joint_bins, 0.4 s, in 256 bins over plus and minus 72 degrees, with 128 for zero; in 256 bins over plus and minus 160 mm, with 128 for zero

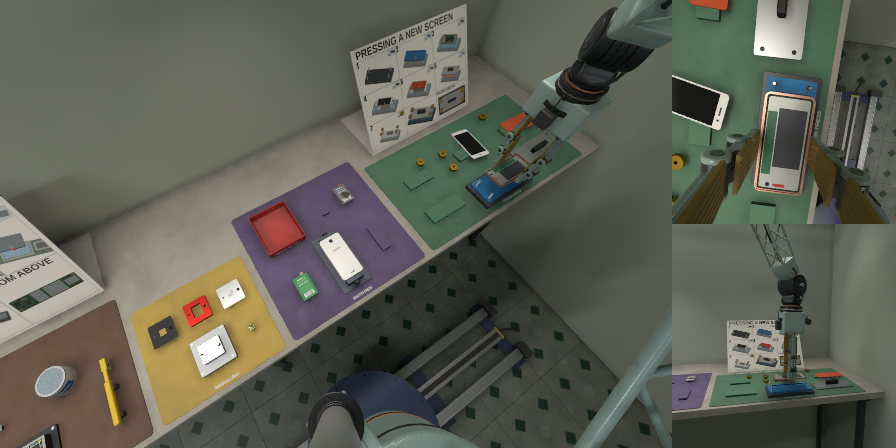R joints -28 45 101 1 35 33, 727 372 91, -2 1 -100, -10 -99 -1, 63. Torso joints 155. Base. Camera 19 260 742, 28 36 -89, 79 -61 0

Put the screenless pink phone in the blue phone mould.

128 129 128 128 128 128 80 128 128 128 128
